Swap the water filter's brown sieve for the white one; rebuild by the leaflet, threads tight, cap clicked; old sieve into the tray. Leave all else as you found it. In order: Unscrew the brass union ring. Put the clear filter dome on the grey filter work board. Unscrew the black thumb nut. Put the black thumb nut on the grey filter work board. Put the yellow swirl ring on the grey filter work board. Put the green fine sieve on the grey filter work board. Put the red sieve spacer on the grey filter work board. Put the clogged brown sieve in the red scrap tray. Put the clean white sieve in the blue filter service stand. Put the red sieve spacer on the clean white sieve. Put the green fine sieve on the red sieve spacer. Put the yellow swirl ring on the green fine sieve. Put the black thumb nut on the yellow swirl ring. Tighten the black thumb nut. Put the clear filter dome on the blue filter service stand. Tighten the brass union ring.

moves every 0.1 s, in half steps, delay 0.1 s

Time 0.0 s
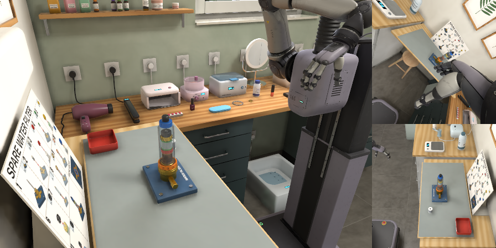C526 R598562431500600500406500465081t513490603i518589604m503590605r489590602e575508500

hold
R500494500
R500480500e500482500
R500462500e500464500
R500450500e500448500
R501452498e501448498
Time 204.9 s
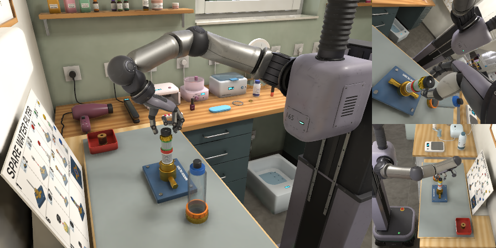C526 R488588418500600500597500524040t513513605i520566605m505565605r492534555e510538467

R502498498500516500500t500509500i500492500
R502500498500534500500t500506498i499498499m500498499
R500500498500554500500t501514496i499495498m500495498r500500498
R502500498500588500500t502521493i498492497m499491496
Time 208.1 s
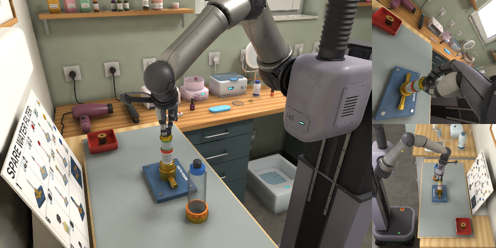C526 R488589417499600500528501596021t512522604i520555605m504556605r492536547e537511431

hold
hold
hold
hold
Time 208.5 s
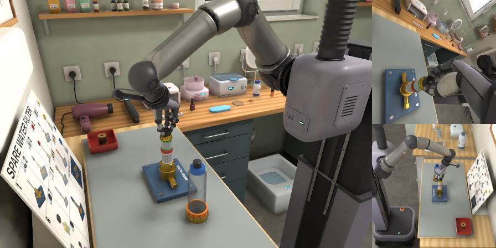C526 R488589417500600500547500589021t512522604i520555605m504556605r492536547e536512431

R502498500500496500500t504518494i498492497m500493497
R502498500500488500500t501508498i499496499m500497499
R502498500500468500500t500499500i500501500m500501500
R502498500500442500500t500498500i500502500m500502500
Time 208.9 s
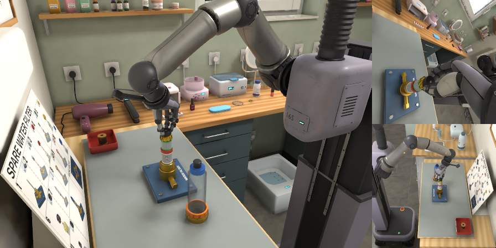C526 R488589417500600500544500590022t512522604i520556605m504557605r492536547e536512431

R502498500500408500500t500497500i500503500m500503500
R502498500500378500500t500496500i500504500m500504500
R504498499500358500500t499492500i500509500m500508500r500499503e564442533
R504498499500350500500t500493500m501506500r500498505
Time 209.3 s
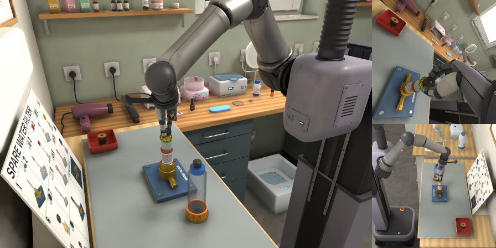C526 R488589418500600500498500600030t512518604i520560606m504560605r492536547e541508431

R504498499500346500500r500498506e556442568
R502498498500344500500t501499500r500499505
R504498499500344500500m500501500r500500504e538454594
R504498497500344500500
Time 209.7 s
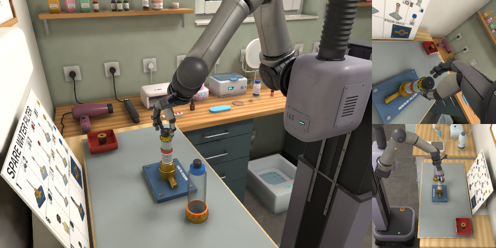C526 R488588418500600500419500559041t513512604i520566605m505566605r492534554e552497443

R506500497500344500500r500500502e507476616
R506500497500344500500
R506500497500356500500
R504500499498370500500
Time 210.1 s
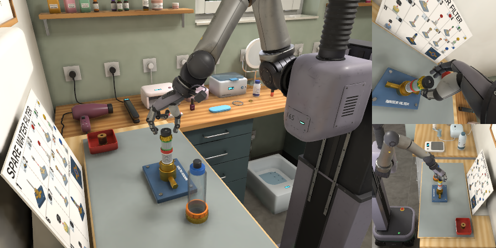C526 R488588418501600500400501491041t513513604i520567605m505566605r492534555e552494456

R502500498498380502500
R500500498498386502500
R498500498500386502500e402660691
R500500500500386502500
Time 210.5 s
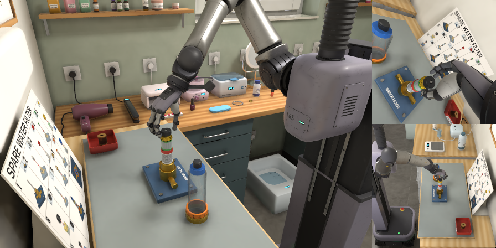C526 R489589417501600501431501428041t513513604i520567605m505566605r492534555e538508489

R498498502500380500500
R499496504498374500500
R499496504498362500500
R500496502496352499500
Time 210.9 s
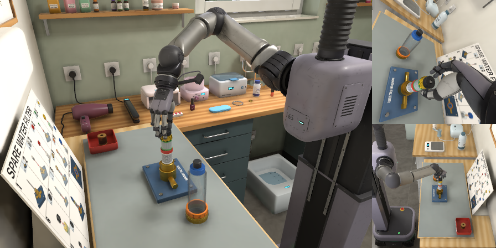C526 R489589417501600502479502402041t513513604i520567605m505566605r492534555e529527501

R502498500496346499500
R503498496494342499500
R503498494496342497500
R503498494496342497500e443522384
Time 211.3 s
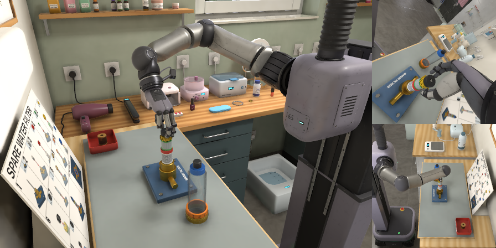C526 R488589418499600502555502417041t513513604i520567605m505566605r492534555e519536494

R504498497498342498500
R504498497498346498500
R504498499500364498500
R504498499500390500500
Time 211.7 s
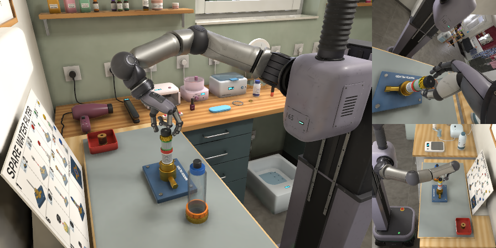C526 R488589418500600500599500484041t513513604i520567605m505566605r492534555e511538477

R502498498502428500500
hold
hold
hold
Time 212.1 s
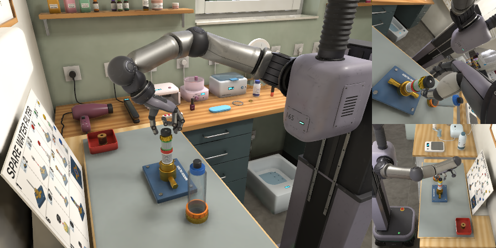C526 R488589417500600500597500523041t513513604i520567605m505566605r492534555e510538467

hold
R504498501500498500500
hold
hold
R502498498500502502500t500504500i500496500m500496500
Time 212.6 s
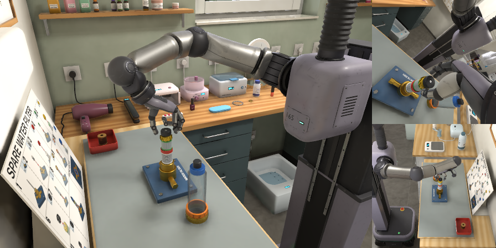C526 R488589418500600500597500525041t513513604i520567605m505566605r492534555e510538467

R502498498500506502500t500512500i500488500m500489500
R502498498500510502500i500488500m500489500
R502498498500516500500t500508500
R502498498500534500500t500504499i499498499m500499499r500500499
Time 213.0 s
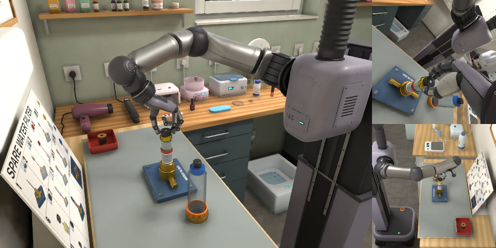C526 R488589418500600500597500523025t513520605i520558606m505558605r492534555e510538467

R502498498500556500500t501512496i499496498m500496498r500500498
R502500498500588500500t502520493i498492497m500492496
R502498498500618500500r500500497
R504498499500640500500t502519494i499489497m500489496
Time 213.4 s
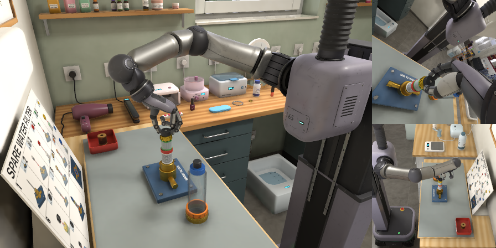C526 R488589418499600500600501491022t512523604i520557605m505558605r492534554e511538475

R504498499500652500500r500500498
R502498498500656500500r500500498
R502498498498656500500t503519494r500500498
R502498498498656500500
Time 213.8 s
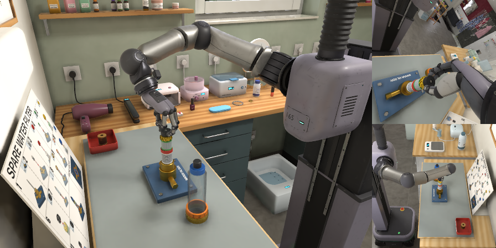C526 R488589418499600502571502430021t512523604i521556605m505557604r492534551e516536488

R500498498496654499500t504519494r500500498e570462578
R500498498496650499500
R501498496496644501500
R503498496498634502500m499490497r500501498
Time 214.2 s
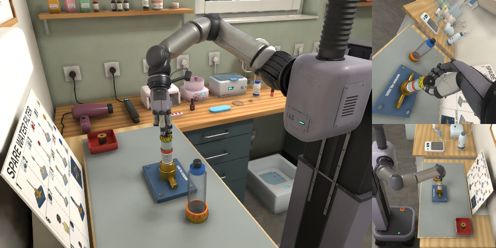C526 R488589418500600502497502400021t513523604i521556605m506557604r492534549e526530500

R503498496498624502500e592332385
R500498498498618500500e602336336
R500498500498614502500e609360303
R500498502498614502500i498492498m500491497r500501500
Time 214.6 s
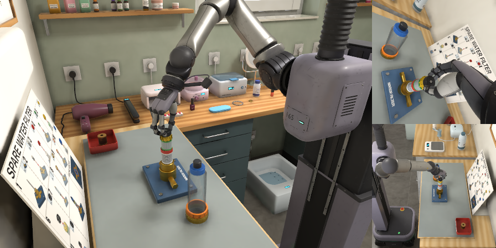C526 R489589417501600501435502424021t512522604i521555605m505556605r492535547e539507488

R500498502500616502500
R500498502500628502500
R498498502500640502500e559500344
R500498500500650502500e526516378
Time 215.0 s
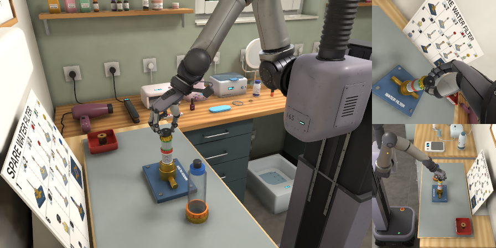C526 R489589417501600501403502475021t513523604i521556605m505557605r492536547e555494456

R500500500500654502500e485528415
R500500500500656502500e454534439
R500500500500656500500e427542458
R502498500500658500500e421550457
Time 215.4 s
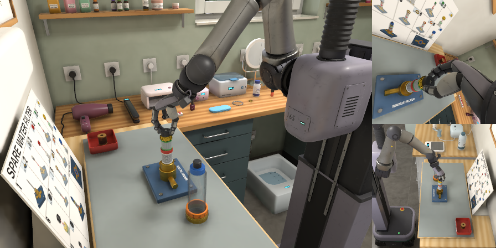C526 R488589417500600499414501552021t514522604i520555605m505556605r492536547e556497440

R502500500500658498500
R502500500500656498500e427562456
R502498500500652498500
R502498500500632498500
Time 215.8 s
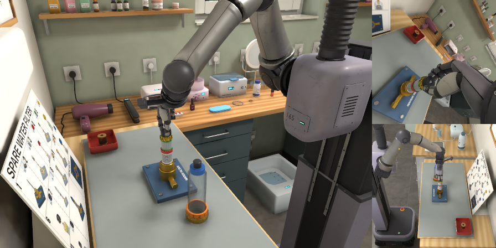C526 R488589417499600499481501598021t513522604i520555605m505556605r492536547e545504433

R502498500500606498500
R502498500500568498500
hold
Rt503514496i499494498m500494498r500501499
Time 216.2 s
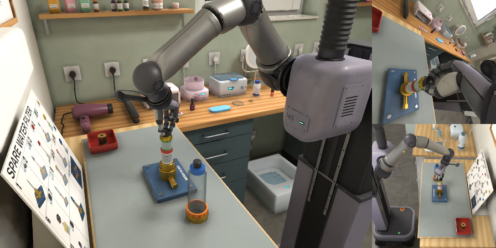C526 R488589417499600500541501591021t512522604i520555605m505556605r492536547e537512430

hold
hold
hold
R502498500
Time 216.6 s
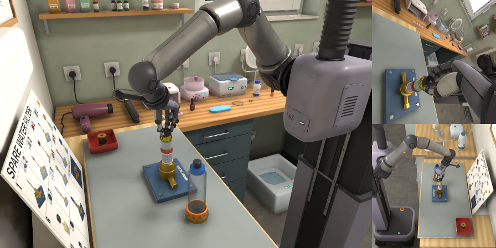C526 R488589417500600500547500589022t513522604i520556605m505557605r492537546e536512430

Rt502510497i499496499m500496498
R502498500500496500500t500503500i500499500m500499500
R502498500500488500500t500499500i500501500m500501500e501496506
R502498500500466500500t500498500i500502500m500502500
R502498500500440500500t500497500i500504500m500503500
R502500500500404500500t500496500i500505500m500505500
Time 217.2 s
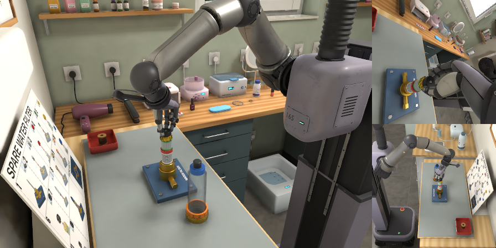C526 R488589418500600500534501594027t513519604i521558605m504559605r492537546e538511430

R504498499500376500500t500492500i500508500m500507500r500499504e556450521
R504498499500358500500t500494500r500497505
R504496499500348500500m501504500r500499505e559440554
R502498498500346500500t500499500r500499505
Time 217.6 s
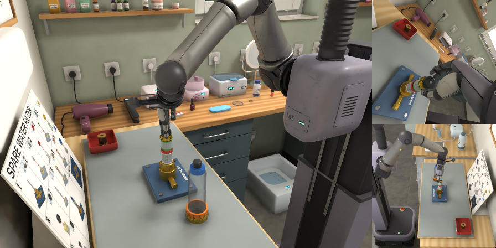C526 R488589418500600499477501597040t513513604i521565605m505565605r492535550e544505433

R502498498500344500500r500499504e546448583
R504498497500344500500i499500500
R504500497500342500500e523466604
R504500497500344500500r500500501
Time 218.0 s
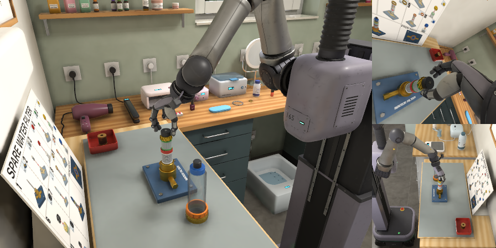C526 R488589418500600500413501549041t513512604i520566605m505566605r492534555e551497444

R506500497500346500500e482494635
R506500497498356500500
R504500499498368500500
R502500498498378502500
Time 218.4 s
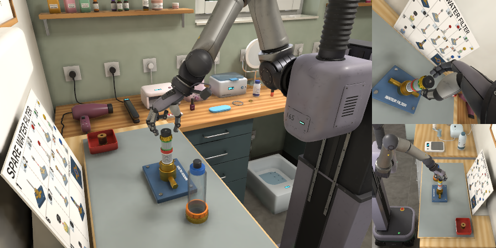C526 R489589417501600500404501471041t513512604i520566605m505566605r492534555e550495462

R500500498500384502500
R498498498500386502500e405664683
R500498500500384502500
R499498504498378500500
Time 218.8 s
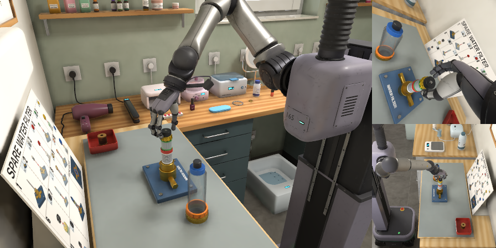C526 R489589417501600501445502417041t513512604i520566605m505566605r492534555e533517496

R499498504498372500500
R499498504498360500500
R500496500496352499500
R500496498496346499500
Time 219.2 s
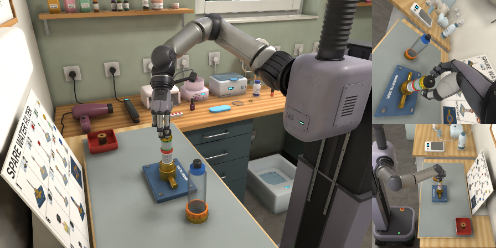C526 R488589418500600503501503400041t513512604i520566605m505566605r492534555e526531501

R503496496494342499500
R503498496496342499500
R504498497496342497500e445520384
R504498497498342498500
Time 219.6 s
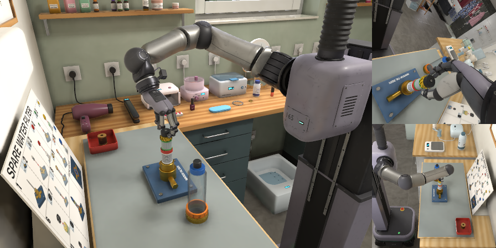C526 R488589418499600501574502433041t513512604i520566605m505566605r492534555e516536490

R504498497500348498500
R504498497500368498500
R502498498500396500500
R502498498502434500500
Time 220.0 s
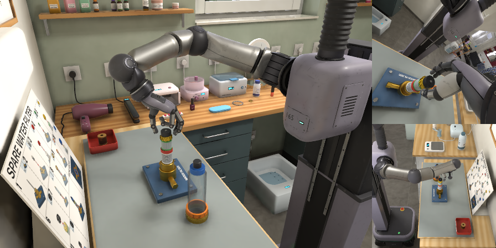C526 R488589417500600499600500503041t513512604i520566605m505566605r492534555e511538472

R502498500
hold
hold
hold
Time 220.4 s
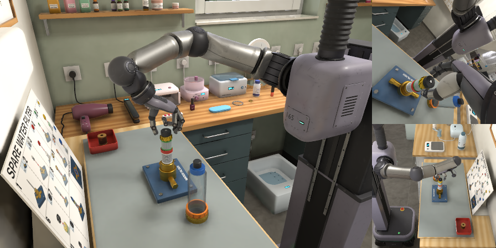C526 R488589418500600500597500524041t513512604i520566605m505566605r492534555e510538467

hold
R502498498500502500500t500506500i500494500m500494500
R502500498500506500500t500512500i500488500m500488500
R502500498500510500500t500512500i500488500m500488500
R502500498500516500500t500503500i500497500m500498500
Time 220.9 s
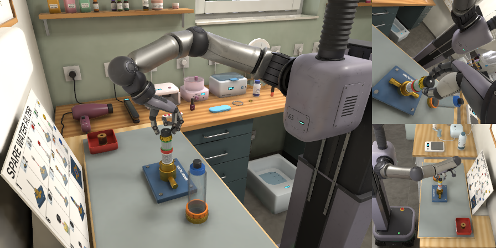C526 R488589417500600500597500523027t513519605i520559605m506559605r492534555e510538467

R502498498500534500500t501505498i500498499m500498498r500500499
R502498498500554500500t501514496i499495498m499495497r500500498
R502498500500588500500t502520493i499491497m499490496
R502498500500618500500r500500497
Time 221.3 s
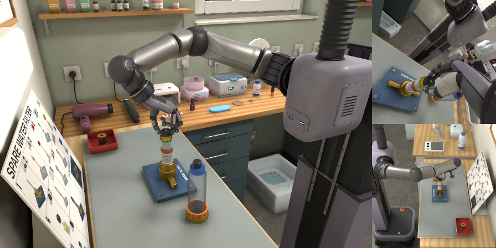C526 R488589418500600500600500499022t512522604i520557605m505558605r492534554e510538471

R502498498498640500500t502512497i499493498m500492498
R502498498498652500500r500500498
R502498498498656500500t502514496i499492498m500491497r500500498
R502498498498658500500t502517495i499491498m500490497r500500498
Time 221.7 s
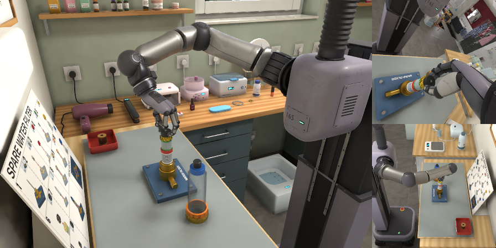C526 R488589418499600501578501438022t513522604i520557605m505558605r492534552e514537483

R500498498498656500500t502519494i499490497r500500498
R500498498498656500500r500500498e570462578
R500498498496650499500m499489496r500501498
R503498496496644501500
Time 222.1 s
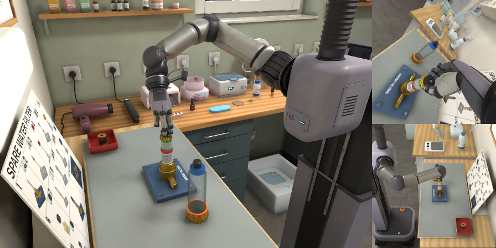C526 R488589418500600502507502400022t513523604i521557605m506558605r492534549e523532499

R503498496496632501500
R503498496498622502500
R500498498498614500500i498491498m500490497r500501499e603330328
R500498500498612500500e610356295
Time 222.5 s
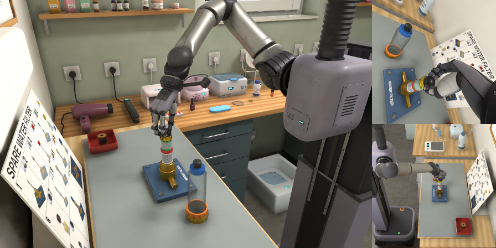C526 R489589417500600501441501419021t512522604i520555604m505557605r492535548e534514495

R500498502498612502500e609398288
R498498502500616502500
R498498502500626502500t503513497i499494499m500493498r500501499e575472330
R498498502500640502500
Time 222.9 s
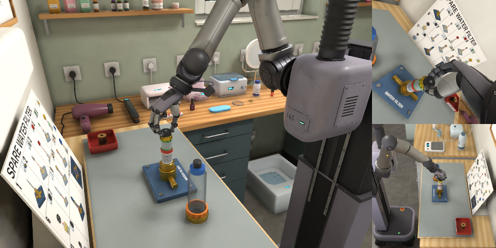C526 R489589417501600501406501465022t512522604i520556605m505557605r492536547e551495464

R498498500500650502500
R500500500500654502500t502517495i498493498m499493497e497526397
R502500498500656500500t502520494m499493497e466534423
R502500498500656500500t502522493i499493498m499493497e436542447
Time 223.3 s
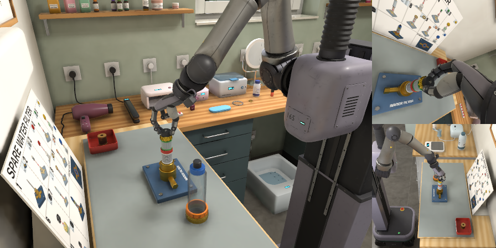C526 R488589417500600500409500541022t513520605i520555605m505555605r492537546e557495443

R502500500500656500500m500493497e425550454
R504500501500656500500
R504500501500656498500m500492497e427562456
R504500501500654498500
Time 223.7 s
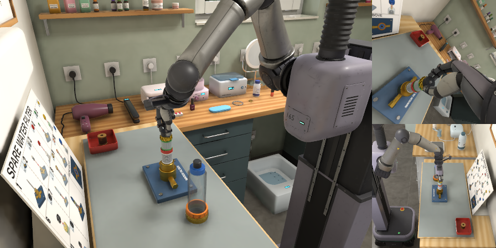C526 R488589417499600499468500595022t512521604i520555605m505556605r492537546e547502435

R502500498500636498500
R502500498500610498500e447546491
R502498498500572498500
Ri498491497
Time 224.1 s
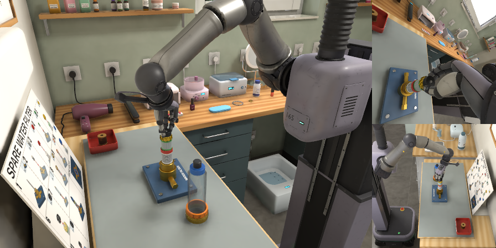C526 R488589417499600500537500593022t512522604i520556605m505557605r492537546e538511430

hold
hold
hold
Rt502513496i499494498m500494497
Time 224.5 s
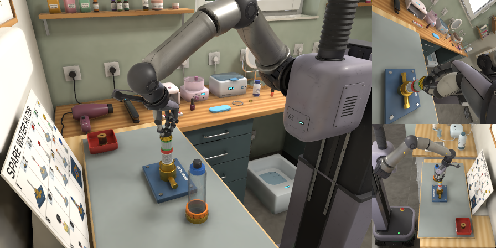C526 R488589417500600500547500588022t513522604i519556605m505557605r492537546e535513430

Rt501510498i499496499m500495499
R502498500500496500500t500504500i500498500m500498500
R502498500500488500500t500499500i500501500m500501500
R502500500500468500500t500498500i500502500m500502500
R502500498500444500500t500497500i500503500m500503500
R502500498500408500500t500496500i500504500m500504500e541464509
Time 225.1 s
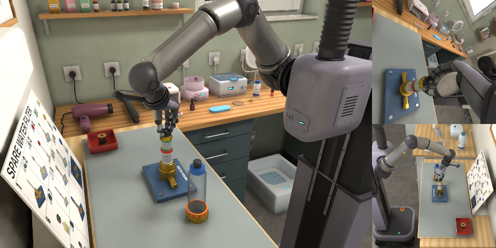C526 R488589418500600500542500591026t512520605i520558605m505558605r492537546e536512430

R504498501500380500500t500492500i500507500m500507500r500499504
R504496501500358500500t500494500
R504496501500348500500i500505500r500499504e562438551
R502498498500344500500r500499505
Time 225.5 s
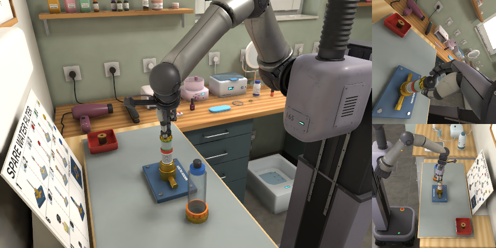C526 R488589418500600500489500599038t512514605i520564605m505565605r492536549e543506432

R503498496500344500500e548446581
R503498496500344500500r500499504
R504498497500344500500e527464602
R506500497500344500500
